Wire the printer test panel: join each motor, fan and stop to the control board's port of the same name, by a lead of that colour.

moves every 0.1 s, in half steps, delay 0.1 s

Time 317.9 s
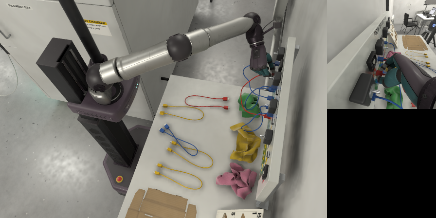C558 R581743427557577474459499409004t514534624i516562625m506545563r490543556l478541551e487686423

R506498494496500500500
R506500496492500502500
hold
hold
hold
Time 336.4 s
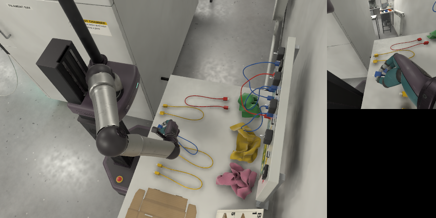C558 R454802404442570541558501581005t515532625i516559626m506544565r491541557l479541552e430692338

R520394493505540518500
R532374491507552524500
R547368488505560528500t501514496i502486496r500502499l500501500
R557374486501564530500t502516495i503484495
R567388487497568528500t502519494i503482493
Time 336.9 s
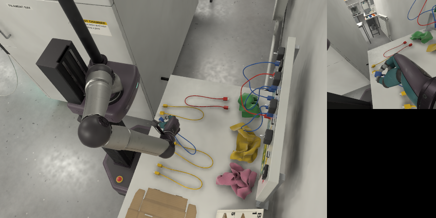C558 R462776402451559564584511554005t515532625i516560626m506545563r490543556l478542551e418671343

R573400487493568528500t502521493i504479492
R577414489491568524500t502523492i504478491
R580426492487568521500t502525490i503476489
R584440494485568519500t504525491i497476489
R586450494481568517500t510523491i494477488
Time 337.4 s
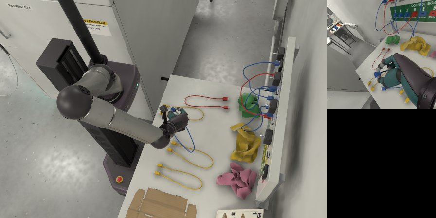C558 R481757400477559578595530505002t508535623i521558626m506545563r490543556l478542551e413650358

R588464498479568515500t514523492i499476489
R590474500477568513500
R592486502478570509500
R592494502476570507500t504526490i504477490
R592502502476570505500t499525490
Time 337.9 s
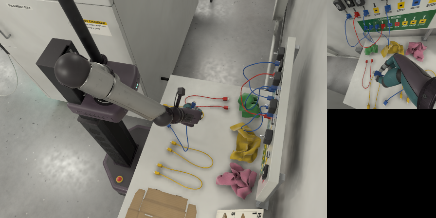C558 R500752399507569572583536458004t521532625i516559626m506545563r490543556l478542551e418639374

R592508502476568503500
R592514502476568499500
R592516500474568497500
R590522498474568495500e605536517
R592524498476570493500t498525490e618552513
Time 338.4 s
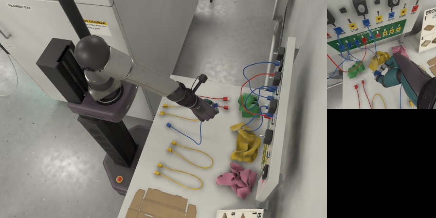C558 R522755398538579547550526417004t520533625i516559626m506545563r490543556l478542551e436640383

R594528496478570491500
R598530494478570489500
R601532486481568487500
R599532478481568485500
R590528466483562485500
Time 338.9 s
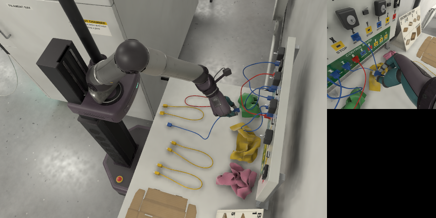C558 R544761395559580509502510401004t517533625i516559626m506545563r490543556l478542551e462656388

R576524455487554485500
R562518447489546485500
R548514448493538488500
R530508463494524492500t500518494i502481493
R513504481t499512497i501487496m500500499
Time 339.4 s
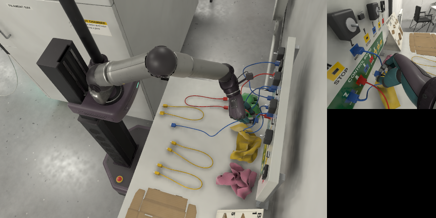C558 R559765384565573479466503406004t517533625i516559626m506545563r490543556l478542551e475670393

hold
Rt500513496
hold
hold
hold
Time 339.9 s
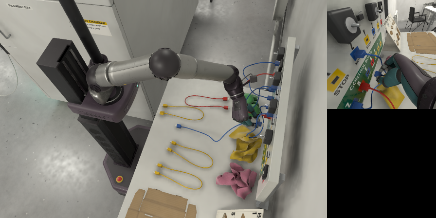C558 R561766383565573477464502407005t515532625i515560626m506545562r490543556l478542551e476671393

R498498498
R498498496
hold
hold
hold
